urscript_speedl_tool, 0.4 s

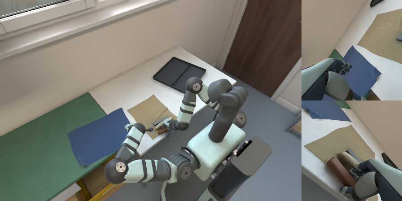R 102 1082 669, -1 100 0, -51 -1 86, 23, tips 13 22 105, 18 57 106, 4 57 105, -10 57 102. L -115 977 576, -1 100 0, 51 1 -86, 81, tips 13 11 103, 18 -89 104, 3 -90 106, -11 -90 102. Base. Camera 1875, -1 76 65, 100 1 0

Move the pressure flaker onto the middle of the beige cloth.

speedl(in_tool([0.000, 0.000, 0.000, 0.00, 0.00, 0.00]), a=5) # right
rq_move(245) # right
set_thumb([-0.001, 0.005, -0.002]) # right
set_index([0.000, -0.008, -0.002]) # right
set_middle([0.000, -0.011, 0.000]) # right
set_ring([0.000, -0.018, 0.000]) # right
speedl(in_tool([0.000, 0.000, 0.000, 0.00, 0.00, 0.00]), a=5) # left
rq_move(1) # left
set_thumb([0.000, 0.000, 0.000]) # left
set_index([0.000, 0.000, 0.000]) # left
set_middle([0.000, 0.000, 0.000]) # left
set_ring([0.000, 0.000, 0.000]) # left
set_base([0.000, 0.000, 0.000])
